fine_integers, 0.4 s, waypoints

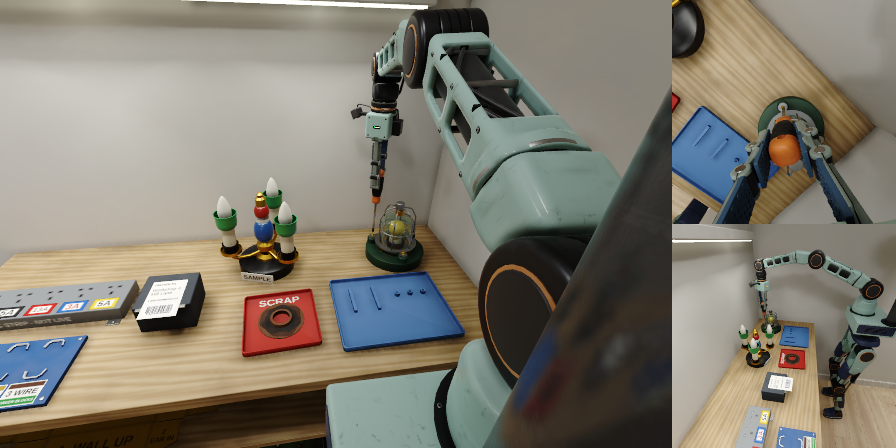R 712 -50 241, 0 -1 -100, 85 -52 1, 31. Base. Camera -87 187 580, 85 -13 -51, -14 -99 2
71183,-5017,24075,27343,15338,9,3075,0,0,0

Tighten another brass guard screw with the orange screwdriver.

71044,-4891,24077,17443,26107,1,31,-1,5,2
